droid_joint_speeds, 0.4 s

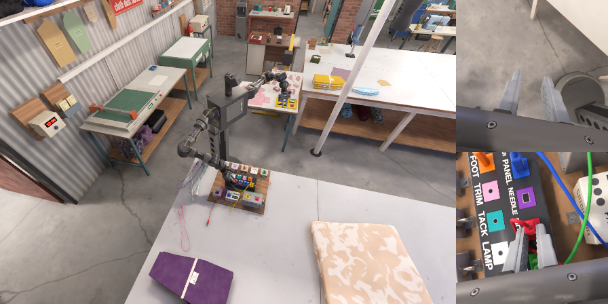R joints 75 74 -95 113 -40 -13 90, 513 -395 974, 47 28 -83, 51 -86 -1, 13. L joints 100 107 -74 127 -80 18 86, 335 523 1165, 46 -27 -85, -50 -87 0, 27. Torso joints 833. Base. Camera 1160 -1067 2391, -48 45 -75, 69 72 -1

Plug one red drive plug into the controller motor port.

[0.31, 0.20, 0.21, 0.27, -0.48, 0.16, 0.25, 0.76, 0.00, 0.00, 0.00, 0.00, 0.00, 0.00, 0.00, 0.76, 0.000, 0.000, 0.000, 0.000]
